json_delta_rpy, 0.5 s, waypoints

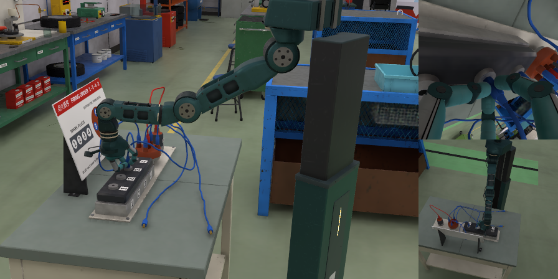R 542 244 962, 16 -62 -77, 24 -73 63, 10, tips 0 -5 145, 15 9 151, -14 8 151. Base. Camera -704 1374 1659, 57 -74 -34, -79 -62 3

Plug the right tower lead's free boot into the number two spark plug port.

{"arm": {"position": {"x": -4.1, "y": 14.5, "z": 11.5}, "rotation": {"roll": 0.5, "pitch": 0.1, "yaw": 0.0}, "grip": 0.19, "thumb": {"thumb_x": 0.0, "thumb_y": -17.1, "thumb_z": 6.6}, "index": {"index_x": 5.0, "index_y": 3.0, "index_z": 1.0}, "middle": {"middle_x": -5.0, "middle_y": 2.7, "middle_z": 1.6}}}
